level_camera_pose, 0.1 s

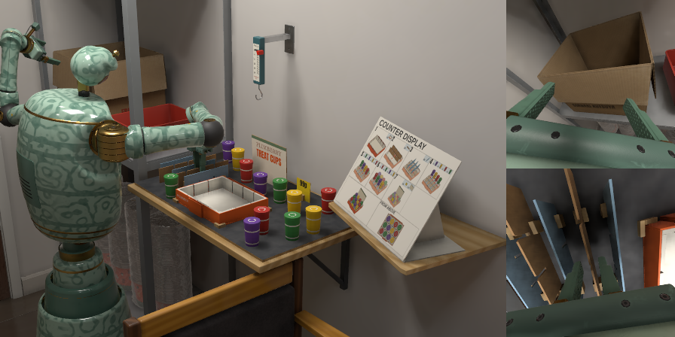R -206 967 2510, 0 100 0, 61 0 -79, 26. L -833 611 2896, 45 41 80, 60 53 -60, 110. Base. Camera 1033, 0 36 93, 100 1 0
R448742878500600500561500421026 L292653974545541580560553440110 B500500500

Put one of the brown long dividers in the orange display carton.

R449748877500600500561500421026
